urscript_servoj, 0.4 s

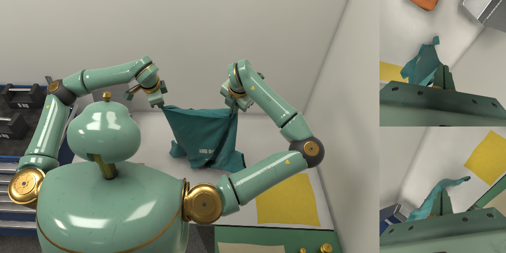R joints 130 65 -95 111 -121 121 -136, 454 -327 391, 27 0 -96, -62 -77 -17, 2. L joints 114 6 -77 90 -131 120 -27, 464 -52 388, 30 -11 -95, 91 34 24, 1. Torso joints 326. Base. Camera -321 -246 1131, 67 7 -74, 10 -100 -1
servoj([2.2763, 1.1328, -1.6511, 1.9291, -2.1055, 2.1160, -2.3663]) # right
rq_move(250) # right
servoj([1.9977, 0.1047, -1.3363, 1.5635, -2.2795, 2.0926, -0.4711]) # left
rq_move(252) # left
set_torso([0.326])
set_base([0.000, 0.000, 0.0000])

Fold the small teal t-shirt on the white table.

servoj([2.3777, 1.0312, -1.6448, 1.7581, -2.1262, 2.1479, -2.5410]) # right
rq_move(255) # right
servoj([2.1135, 0.0846, -1.3158, 1.4145, -2.3263, 2.1368, -0.4801]) # left
rq_move(255) # left
